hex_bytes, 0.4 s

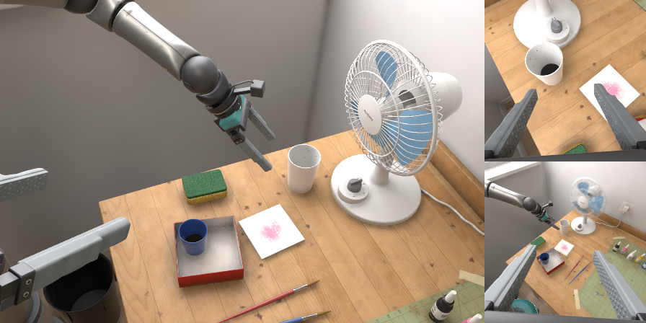R -134 312 231, 43 53 73, 85 4 -53, 80. L 66 728 691, 59 80 -8, -12 -1 -99, 80. Camera 875, 1 74 67, 100 -2 0

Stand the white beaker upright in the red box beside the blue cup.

8008008008008008000009706B19B98AE81A737000
